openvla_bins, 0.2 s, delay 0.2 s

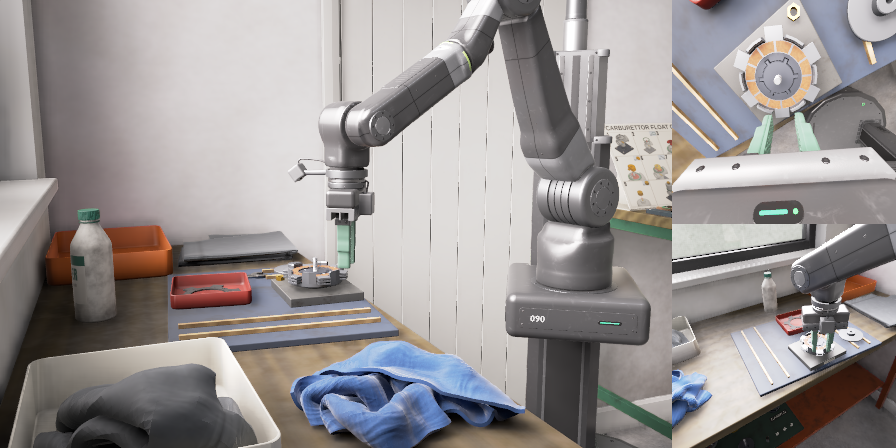R 18 58 1124, 0 99 16, 21 -16 96, 28. Camera 312, -1 -99 -16

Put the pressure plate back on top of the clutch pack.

117 121 145 137 133 152 98
